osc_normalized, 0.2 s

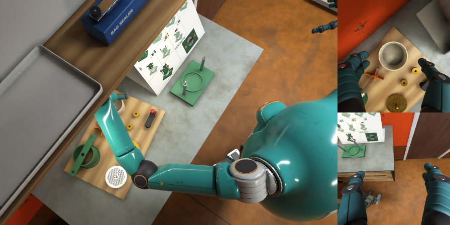R 319 -375 312, 66 25 -71, 35 -94 0, 126, tips 0 -75 146, 12 74 147, -12 74 147. L 592 440 111, 29 -10 -95, -37 -93 -1, 110, tips 0 64 146, 12 -63 146, -12 -63 146. Base. Camera 159 435 1048, 25 -17 -95, -58 -81 -1

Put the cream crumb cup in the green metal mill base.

[0.000, 0.000, 0.000, 0.000, 0.000, 0.000, -1.00, 0.000, 0.000, 0.000, 0.000, 0.000, 0.000, 0.000, 0.000, 0.000, 0.018, -0.001, -0.088, 0.005, 0.006, 0.000, -0.74, 0.000, 0.000, 0.000, 0.000, 0.000, 0.000, 0.000, 0.000, 0.000, 0.000, 0.000, 0.000]
